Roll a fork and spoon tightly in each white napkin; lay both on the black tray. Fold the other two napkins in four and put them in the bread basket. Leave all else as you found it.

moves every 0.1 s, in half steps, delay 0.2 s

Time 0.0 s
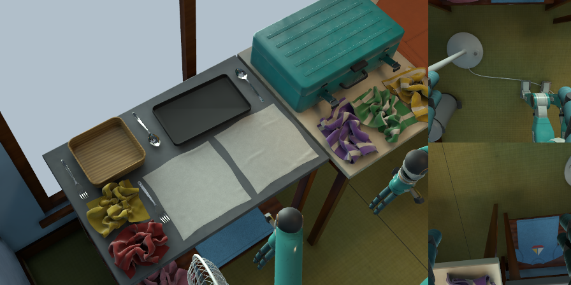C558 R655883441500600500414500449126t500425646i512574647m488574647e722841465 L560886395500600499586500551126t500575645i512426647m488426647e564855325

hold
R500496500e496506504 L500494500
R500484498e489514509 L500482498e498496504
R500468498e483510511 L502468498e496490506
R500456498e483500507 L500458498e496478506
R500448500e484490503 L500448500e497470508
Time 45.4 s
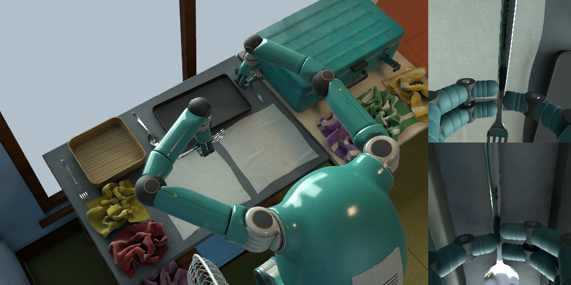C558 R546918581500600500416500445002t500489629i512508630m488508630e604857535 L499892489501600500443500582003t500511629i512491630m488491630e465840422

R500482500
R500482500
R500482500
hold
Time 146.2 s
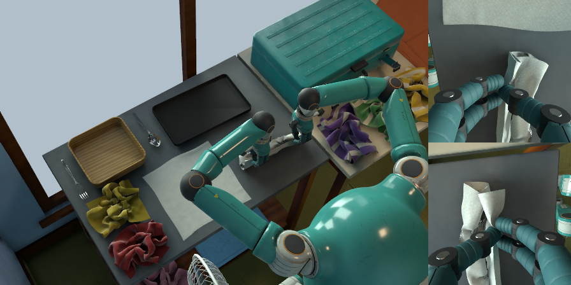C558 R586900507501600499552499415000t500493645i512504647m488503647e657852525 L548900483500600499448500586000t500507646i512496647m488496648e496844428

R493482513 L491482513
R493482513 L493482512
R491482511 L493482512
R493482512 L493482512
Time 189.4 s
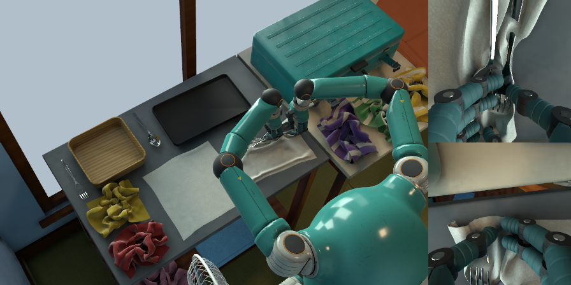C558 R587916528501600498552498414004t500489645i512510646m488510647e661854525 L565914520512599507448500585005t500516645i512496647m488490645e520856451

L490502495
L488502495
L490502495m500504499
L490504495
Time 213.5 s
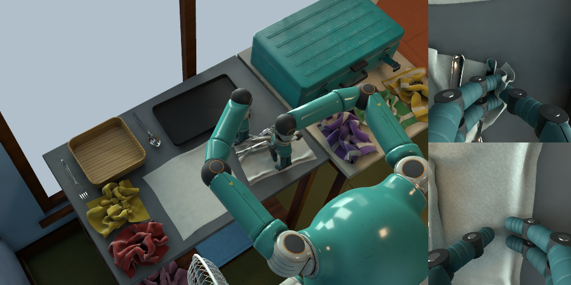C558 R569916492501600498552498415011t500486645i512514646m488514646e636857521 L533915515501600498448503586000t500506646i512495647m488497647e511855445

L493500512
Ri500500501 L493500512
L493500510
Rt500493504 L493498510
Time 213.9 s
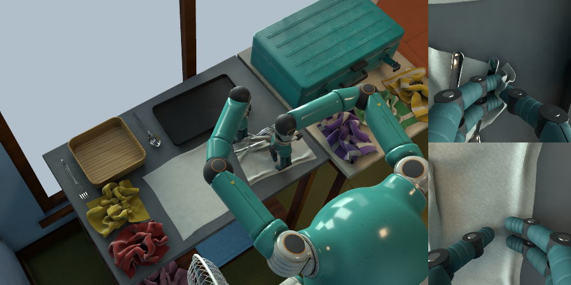C558 R569916492501600498552498415011t500486645i512514646m488514646e636857521 L532915517501600497448503586000t500506646i512495647m488497647e513854446

R500512500 L493498512
L493500512500498498500
L493500510
Ri500500499 L493500510500500500500
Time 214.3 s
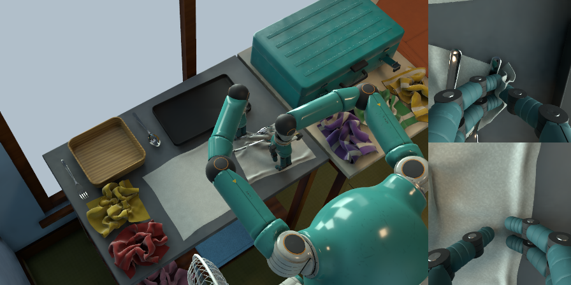C558 R569916492501600498552498415011t500486646i512514647m488514646e636856521 L531914519501600497449503586000t500506646i512495647m488497647e515854447

Rt500492502 L493500512
L493500512
R500512500 L491500509
L493500510
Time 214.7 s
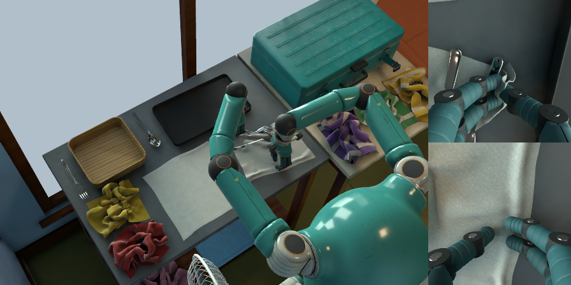C558 R569916492501600498552498415011t500486646i512514647m488514646e636856521 L530914521502600497448503585000t500506646i512495647m488497647e517854449

R500512500t500493502 L493500512
L493500512
L491500511
Rt500494502 L493500512
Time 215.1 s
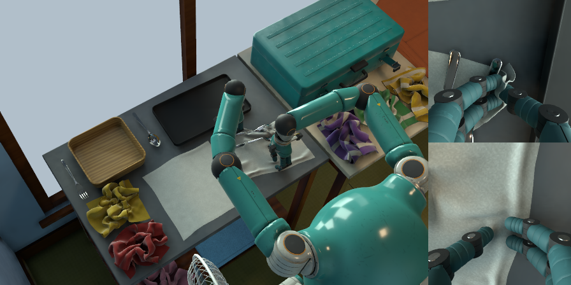C558 R569916492501600498552498415012t500485646i512514646m488514646e636857521 L528914523502600497448503585000t500506646i512495647m488497647e519854450

R502514500 L493498510
Rt500495502 L493498510
Rt500496502 L491500511
L493502512
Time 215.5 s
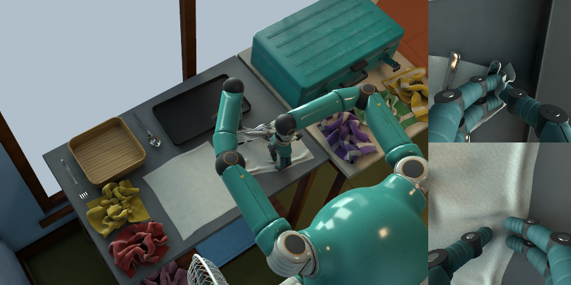C558 R569916492501600498552498415013t500484645i512514646m488514646e636857521 L527914525502600497448503585000t500506646i512495647m488496647e522854452

L493500508
L496500504
Rt500497501 L500502502500500500500
Rt500498501 L498502500
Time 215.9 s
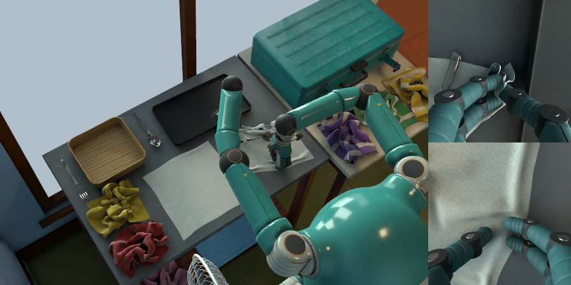C558 R569916492501600498552498415013t500483646i512514646m488514646e636857521 L526914526502600497448504586000t500506646i512495647m488496647e525854453

hold
hold
Rt500499501
hold
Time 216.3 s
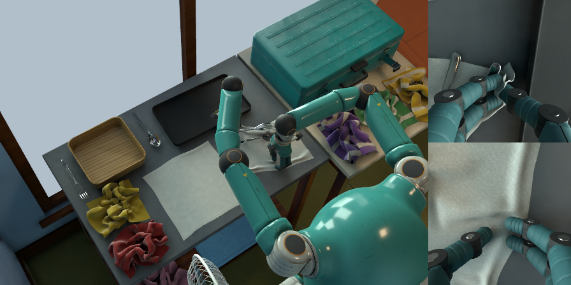C558 R569916492501600498552498415013t500483645i512514646m488514646e636857521 L526914526502600497449504586000t500506646i512495647m488496647e525854453

hold
Rt500503499i500498499m500498499
Rt500507497i500495498m500495498
Rt500509497i500493498m500493498
Rt500509497i500494498m500494498
Rt500510497i500495499m500495499 L498500502
R504512496t500508497
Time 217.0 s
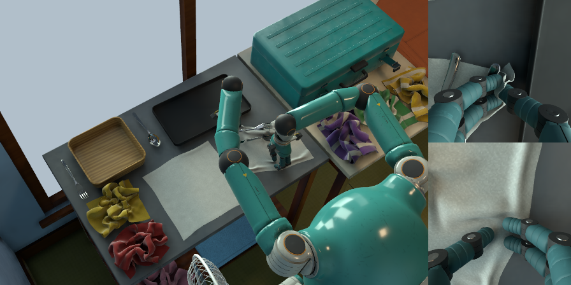C558 R569916492501600499552498415008t500486644i512510645m488511645e636857521 L526914526502600497449504586000t500506646i512495647m488496647e525854453

R504514496t500505499i500500501m500499500
Rt500502500i500502501m500502501
Rt500500501i500503501m500503501
Ri500503501m500504501
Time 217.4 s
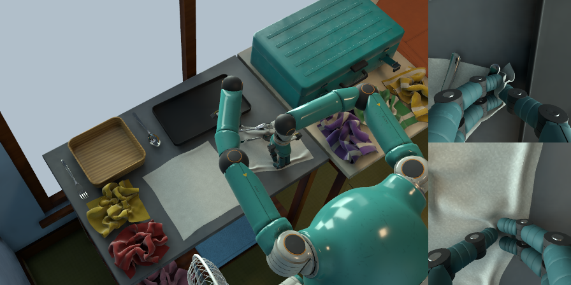C558 R569917492501600499552499415000t500489643i512506644m488506644e636857521 L526914526502600497449504586000t500506646i512495647m488496647e525854453

Rt500499501i500503501m500503501
Ri500503501
Rt500499501m500502501
hold
Rt500499501
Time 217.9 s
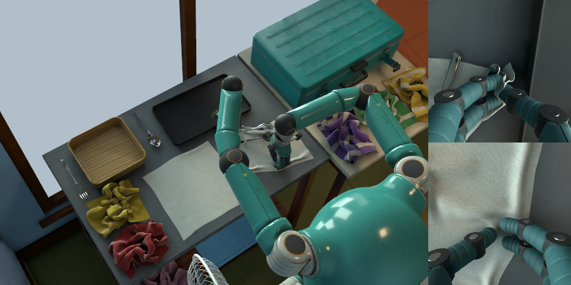C558 R569917492501600499552498415004t500488644i512509645m488510645e636857521 L526914526502600497449504586000t500506646i512495647m488496647e525854453

Ri500503501
Rm500502501
Rt500499501
hold
hold
hold
hold
Rt500498501
hold
hold
hold
Rt500499501i500502501
Rt500500501i500501501
Rm500501501
hold
hold
Ri500502501m500502501
Rt500499501
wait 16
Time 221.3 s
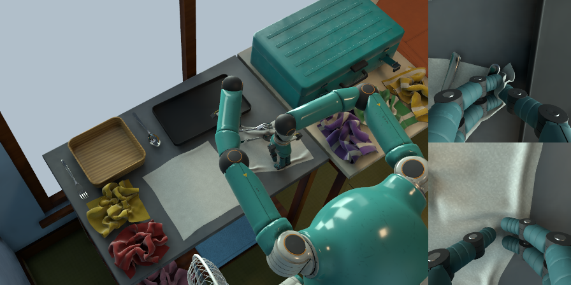C558 R569917492501600498552498415005t500487644i512510645m488510646e636857521 L526914526502600497449504586000t500506646i512495647m488496647e525854453

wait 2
L498504500
L498508498t500479487i500517491m500516491
L498508498t500498496i500500497m500499497
L500508498t500515499i500485499m500484499
L500506498502498502500t500519500i500482500m500481500
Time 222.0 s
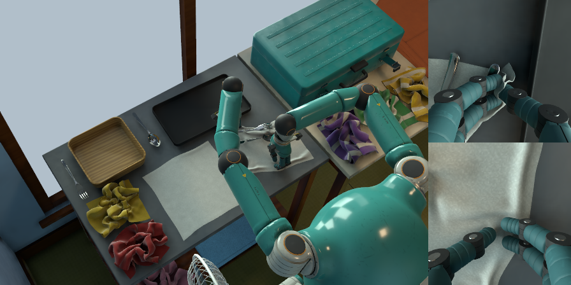C558 R569917492501600498552498415005t500487644i512510645m488510646e636857521 L527915526502600497449504586000t500506646i512495647m488496647e524854453

R504514496 L500504498t500521501i500481500m500481500
L502502498500498500500t500510500i500490500m500491500
L502500498t500503500i500497500
L502494496m500501500
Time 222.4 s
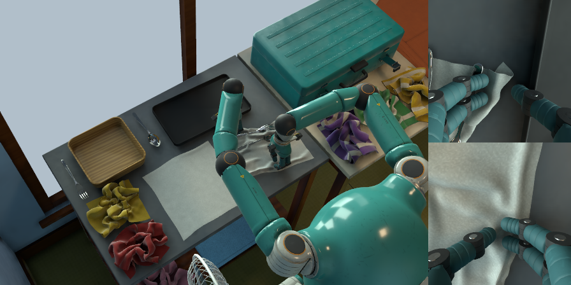C558 R569917492501600498552498415005t500487644i512510645m488510646e636857521 L527915525501600498448502585029t500523645i512478646m488477647e522854452

L502488496
L502480498t500499500
L502474498
L502470498
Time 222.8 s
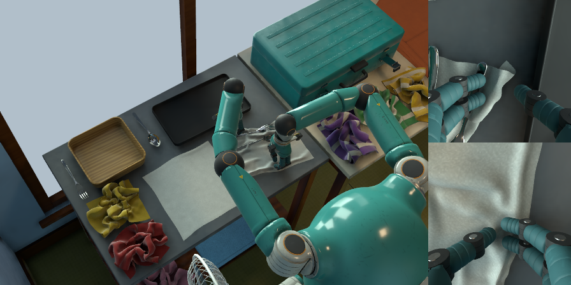C558 R569917492501600498552498415005t500487644i512510645m488510646e636857521 L527914524501600498447503585031t500525645i512477647m488477646e521854451

L502470496
L503470492
L505470488
L505470482502500502500
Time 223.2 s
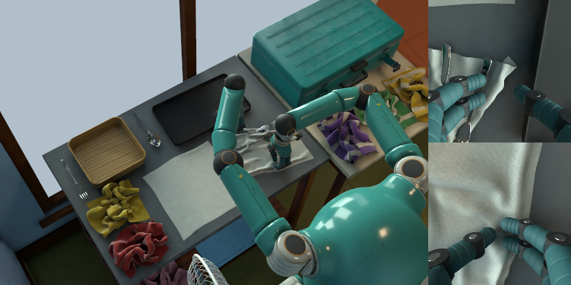C558 R569917492501600498552498415005t500488644i512510645m488510646e636857521 L528907524501600498447503585030t500524645i512477647m488477646e520851451

L508470477
L510468471502500500500
L512468469
L513468465502500500500
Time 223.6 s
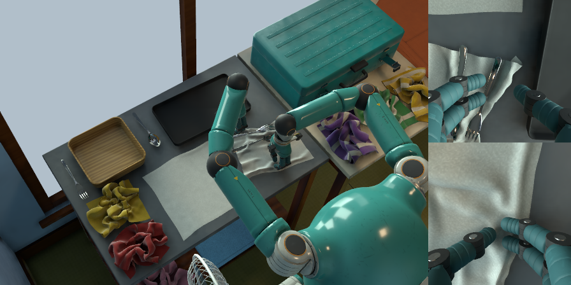C558 R569917492501600498552498415005t500487644i512510645m488510646e636857521 L529900519500600499447501585030t500524645i512477647m488477646e515847447

L513470465
L508482477
L503494492
L500500500
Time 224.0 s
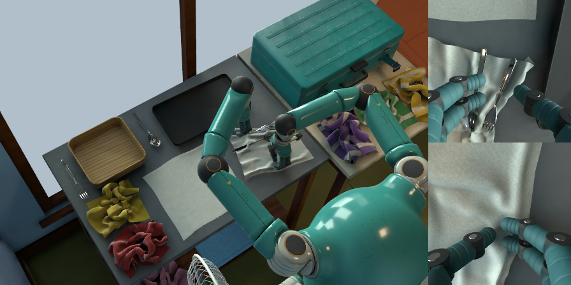C558 R569917492501600498552498415005t500487644i512510645m488510646e636857521 L532894513500600501447499585030t500524645i512477647m488477646e509844442

hold
hold
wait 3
R504498498 L502506498500498500500t500499500i500501500
R506482500 L504510496500494500500t500494499i500504499m500504499
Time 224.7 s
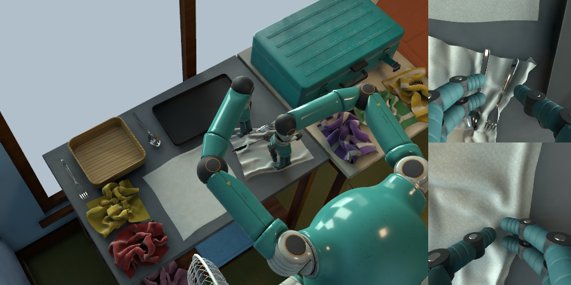C558 R569917492501600498552498415005t500488644i512510645m488510646e636857521 L532893512500600500447500585030t500524645i512477647m488477646e508843441

R504464506498502498500 L505514492500492500500t500498500i500502500m500502500
R503458508t500498500i500503500m500503500 L507516490500490500500t500494498i500505499m500505499
R505470512t500499500 L507518490498490500500t500501501i500500501m500500501
R509484517 L507516490498492500500
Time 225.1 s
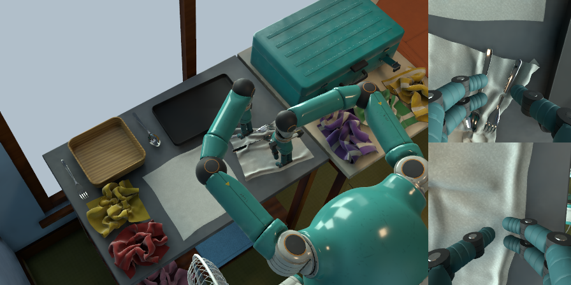C558 R570911492502600497551496414008t500486645i512511646m488511646e637855522 L533896511500600500444500583025t500521645i512479646m488479646e507844441

R512494527 L507516490500496500500t500503501
R515496533 L507514490500496500500i500499500
R519498542 L507514492500494500500
R520498548 L507512492
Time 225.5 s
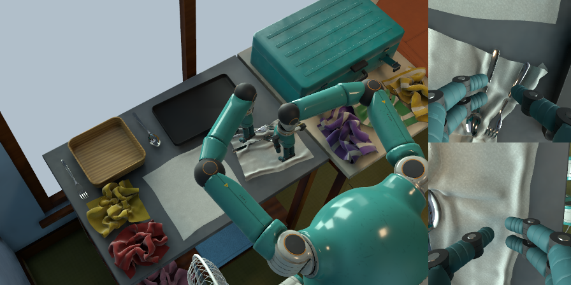C558 R572908497502600497551496414011t500485645i512514646m488514646e640853522 L535899508500600500440500580026t500522646i512479647m488479647e506846440

R520498552 L505514492500496500500
R520498554 L505514492500496500500
R520500554 L504514494500496500500
R518500552 L504514496500496500500
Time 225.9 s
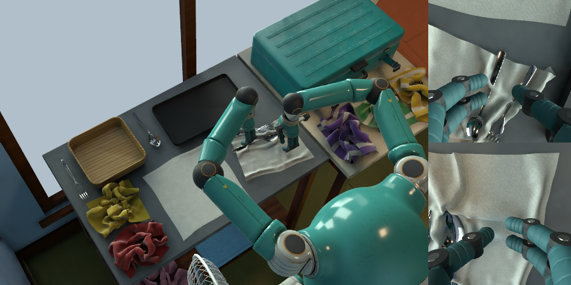C558 R576907507502600497551496414012t500485645i512514646m488514646e646852524 L536902507500600500437500577026t500522645i512479647m488479647e505847439

R514502547e520492502 L504514496500496500500
R511506545500500500500 L504514496
R507516541 L506516498500498500500
R505526537 L506520500
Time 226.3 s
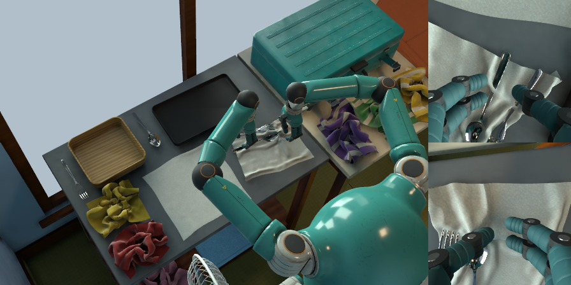C558 R580908518503600497551496414012t500485645i512514646m488514646e652852525 L537904506500600500435500576026t500522645i512479647m488479647e505848438

R504524530 L506514502
R502520522 L504510502
L500506500
R500504502
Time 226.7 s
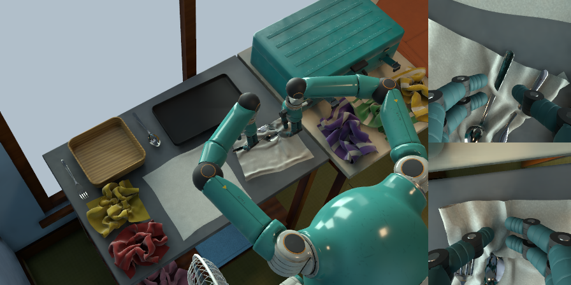C558 R581912525503600496551496414012t500485645i512514646m488514646e653853525 L538908506500600500434500575026t500522645i512479647m488479647e505850439

hold
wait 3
L502498500
hold
hold
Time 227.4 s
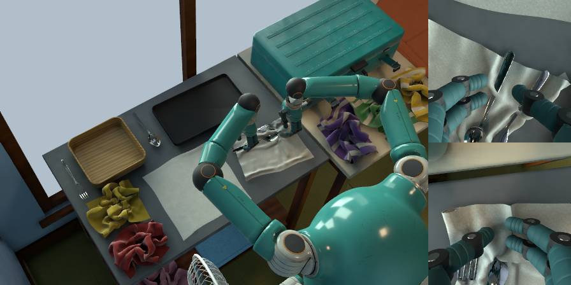C558 R581913526503600497551496414012t500485645i512514646m488514646e653854525 L538908506500600500434500575026t500522645i512479647m488479647e505850439

hold
L498500494494506496500
R498502500 L497500486490512493500
R498504500 L495502482485518491500
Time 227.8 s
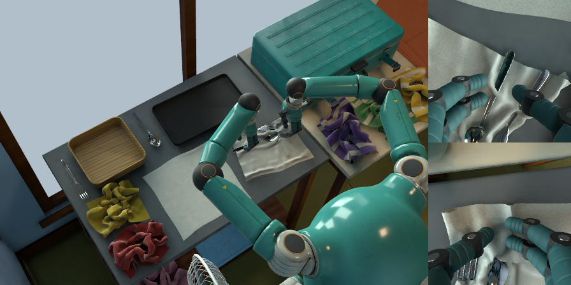C558 R581913526503600497551496414012t500485645i512514646m488514646e653854525 L538908506500600499435500576026t500522645i512479647m488479647e505850439

R498506500 L495504482483520489500
R498506502500500502500 L497506484481522486500
L497506488481522486500
R500504500 L497510492485518489500
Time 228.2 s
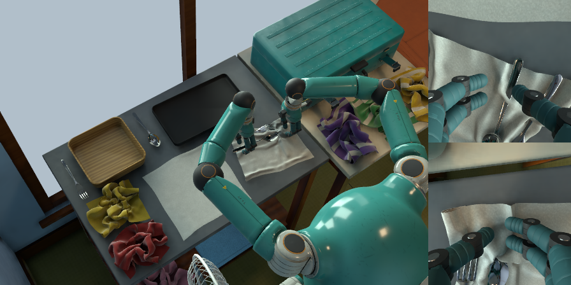C558 R581914526502600497551496414012t500485645i512514646m488514646e653854525 L537908502507599488446514583026t500522645i512479647m488479647e505851439

R500504500502498500500 L494512496488512493500
R498504500 L496514498494506498500
R498504500 L498512500
L498508500
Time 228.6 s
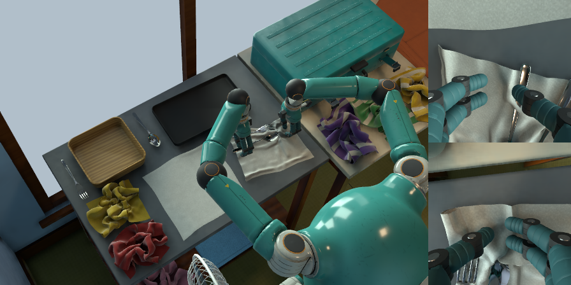C558 R581915526502600497552497415012t500485645i512514646m488514646e653855525 L537910500512597477457526586026t500522645i512479647m488479647e508854442

hold
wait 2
R500502500
R500506500
R500510500
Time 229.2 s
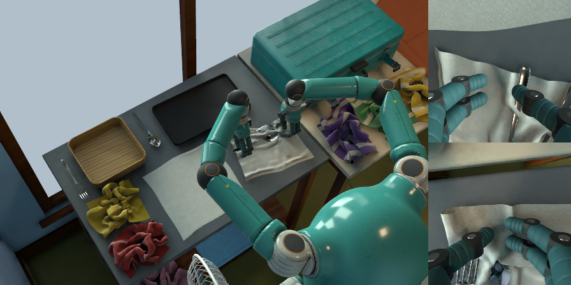C558 R580915526502600497552497415012t500485645i512514646m488514646e653855525 L536912500512597477457526587026t500522645i512479647m488479647e508854442

R500510500
R500512500t500499501
R502512498
R502512498i500500501
Rt500498502
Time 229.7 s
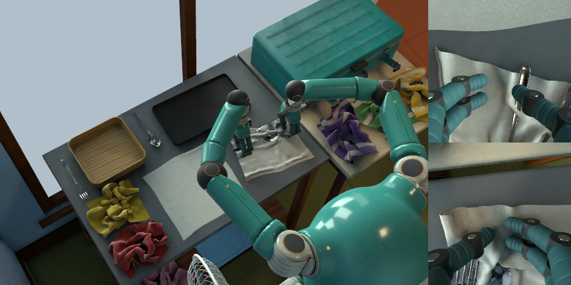C558 R580916526501600498552497415011t500486644i512514646m488514646e653856525 L536912500512597477457526587026t500522645i512479647m488479647e508854442

hold
Rt500497502
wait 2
R502512498498500500500 L500502500
Rt500496502i500501500 L500506500
L498508502
L498508502
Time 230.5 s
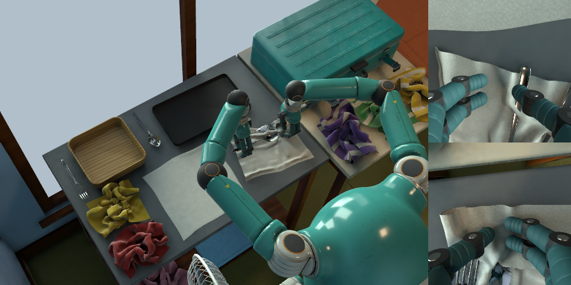C558 R580916526501600498552498415011t500486645i512513647m488514646e653856525 L537912500512597477457526587026t500522645i512479647m488479647e508854442

Rt500496502 L500508500
L500508500
Rt500495502 L500508502
L500508502
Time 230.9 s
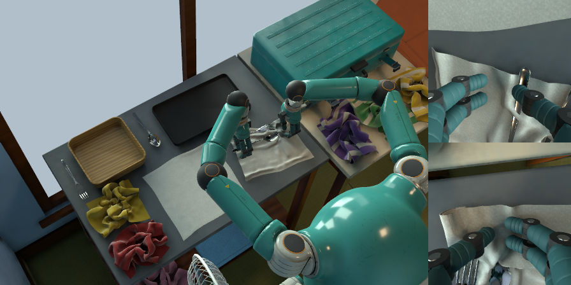C558 R580916526501600498552498415011t500486645i512514646m488514646e654856525 L536913500512597477457526587026t500522645i512479647m488479647e508855442

L500508500
R500512500 L500508500
hold
Rt500495502 Lt500502501
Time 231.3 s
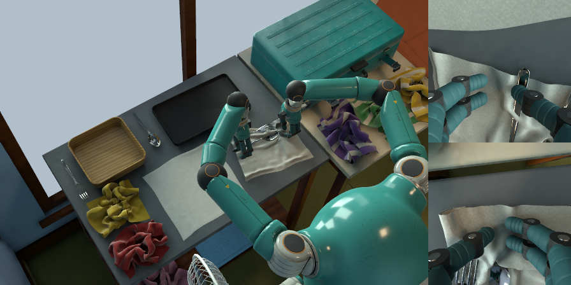C558 R580916526501600498552498415011t500486645i512514646m488514646e654856525 L537915500512597477457526587025t500521645i512479647m488479647e508856442

hold
Lt500503502
L498506500t500504502
Rt500494502 Lt500505502
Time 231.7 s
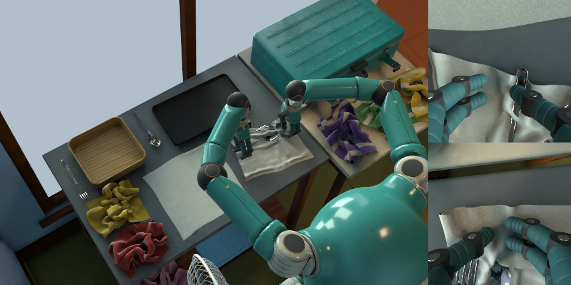C558 R580916526501600498552498415011t500486645i512514646m488514646e653856525 L537915500512597477457526587024t500520644i512479647m488479647e508856442

Lt500506502
Rt500494503 Lt500503501
Rt500494503
hold
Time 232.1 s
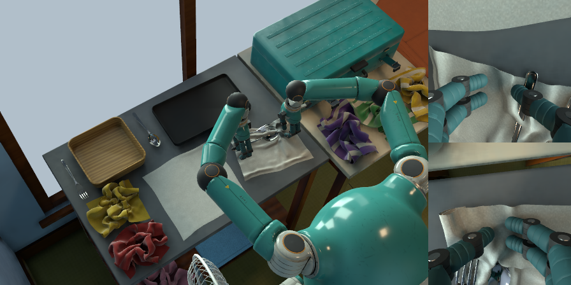C558 R580916526501600498552498415011t500486645i512514646m488514646e653856525 L536915500512597477457526587025t500521646i512479647m488479647e508856442

Lt500503500
Rt500493502 L496506500
L492506499
R500512500 L490506497
L490506497
Rt500493503 L488506497t500504501
L488506497
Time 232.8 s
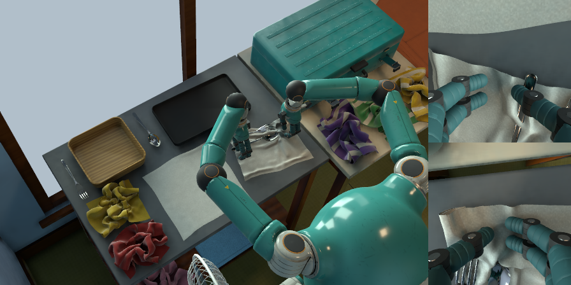C558 R580916526501600498552498415012t500485645i512514646m488514646e653856525 L536915499512597477457526587025t500521645i512479647m488479647e508856441

L488508497
L490508497t500504502
L488508495498500500500
L488508495
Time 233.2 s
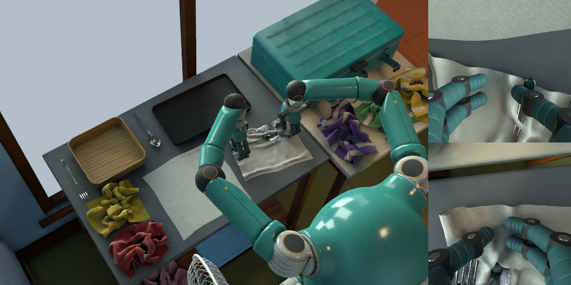C558 R580916526501600498552498415012t500485646i512514646m488514646e653856525 L534915499512597477457525587025t500521645i512479647m488479647e507856440

L488508495t500505502
L488508495
L488508495
L486508497t500506502
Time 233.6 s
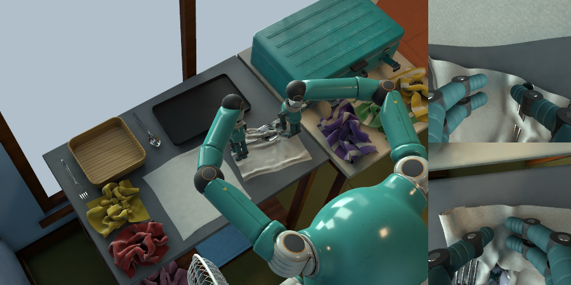C558 R580916526501600498552498415012t500485646i512514646m488514646e653856525 L532915498512597477458526587025t500521645i512479647m488479647e506856439

Rt500493502 L486508497
L488508495
hold
L494510498
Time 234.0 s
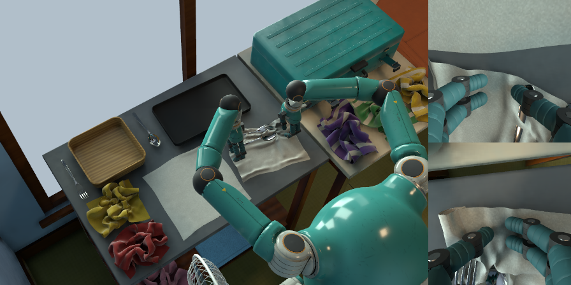C558 R580916526501600498552498415012t500485646i512514646m488514646e653856525 L530915497512597477458526587025t500521645i512479647m488479647e505856438

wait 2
Rt500494502
Lt500506502
hold
L498502502500500500500
L498498500502500502500
L496494500504500504500t500505501
